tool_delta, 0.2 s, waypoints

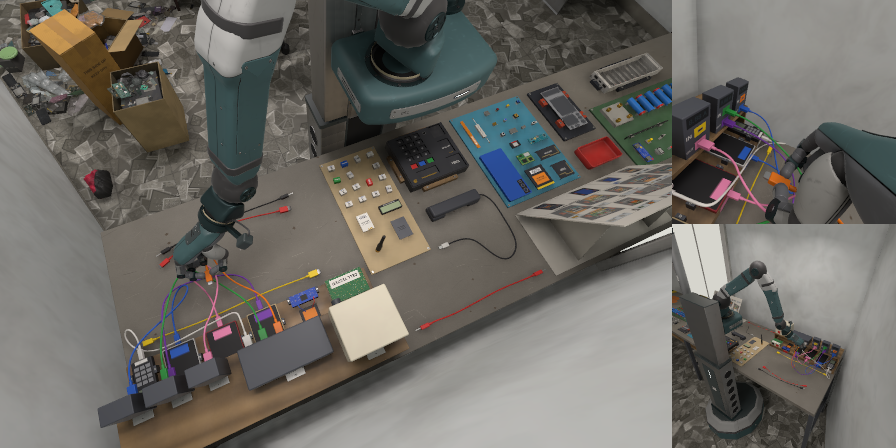R -239 701 166, 10 93 -36, -96 -1 -29, 2, tips 17 34 106, 19 57 108, 6 45 63. Base. Camera 1690, 3 93 38, 100 -3 0

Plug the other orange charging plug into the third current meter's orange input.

R526545502500500500499t502514493i503486491m500500501 B500500501
